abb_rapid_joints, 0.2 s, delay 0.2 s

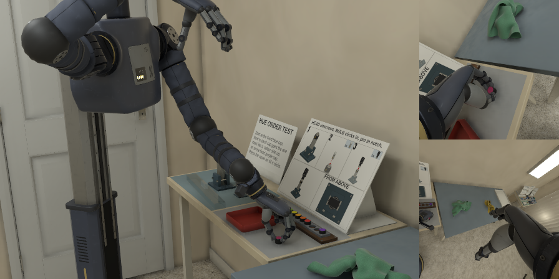R joints 115 67 -72 118 -91 98 -130, 449 -285 604, 0 0 -100, 100 0 0, 96, tips 15 -12 123, 21 106 124, 4 106 125, -13 107 122, -28 104 102. L joints 25 0 -52 66 -14 -63 64, 538 -14 22, 0 0 -100, -99 -12 0, 12, tips 16 -36 123, 23 -63 125, 5 -63 124, -10 -40 61, -21 -40 56. Torso joints 921. Base. Camera 944 -1421 705, -38 89 -25, 92 39 -4
T_ROB_R: MoveAbsJ [114.7,67.1,-72.2,117.9,-91.2,97.9,-130.1], vmax, fine, tool0;
T_ROB_R: g_MoveTo 96.0;
T_ROB_R: Set_thumb [14.9,-12.0,123.1];
T_ROB_R: Set_index [21.1,105.6,124.2];
T_ROB_R: Set_middle [3.9,106.3,125.3];
T_ROB_R: Set_ring [-12.5,106.7,121.6];
T_ROB_R: Set_little [-28.1,104.4,102.2];
T_ROB_L: MoveAbsJ [24.7,-0.5,-52.1,65.9,-14.0,-62.7,64.0], vmax, fine, tool0;
T_ROB_L: g_MoveTo 12.3;
T_ROB_L: Set_thumb [16.0,-35.7,122.6];
T_ROB_L: Set_index [22.8,-63.4,124.6];
T_ROB_L: Set_middle [5.2,-62.6,123.9];
T_ROB_L: Set_ring [-9.9,-40.3,61.3];
T_ROB_L: Set_little [-21.2,-39.9,55.7];
Set_torso [920.7];
Set_base [0.0,0.0,0.0];

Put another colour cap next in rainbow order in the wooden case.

T_ROB_R: MoveAbsJ [114.7,67.0,-72.2,117.8,-91.2,98.0,-130.0], vmax, fine, tool0;
T_ROB_L: MoveAbsJ [26.3,3.8,-50.9,72.1,-9.8,-65.9,60.8], vmax, fine, tool0;
T_ROB_L: g_MoveTo 0.0;
T_ROB_L: Set_thumb [17.9,-59.0,112.6];
T_ROB_L: Set_index [21.5,-49.4,120.1];
T_ROB_L: Set_middle [5.0,-49.0,119.0];
T_ROB_L: Set_ring [-9.9,-40.8,58.6];
T_ROB_L: Set_little [-21.0,-40.2,52.9];
